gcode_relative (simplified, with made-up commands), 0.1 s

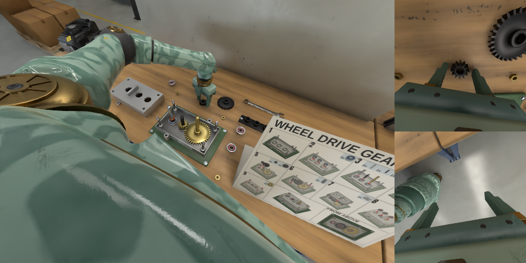R 120 -526 129, 0 -1 -100, 1 -100 1, 110. L 494 327 20, 0 0 -100, -13 -99 0, 58. Base. Head 40 60. Camera 107 43 537, 38 32 -87, 64 -77 0

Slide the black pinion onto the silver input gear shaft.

T2 G91 G1 X0.1 Y0.0 Z-0.3 A0.0 B0.0 C0.0 S17.8
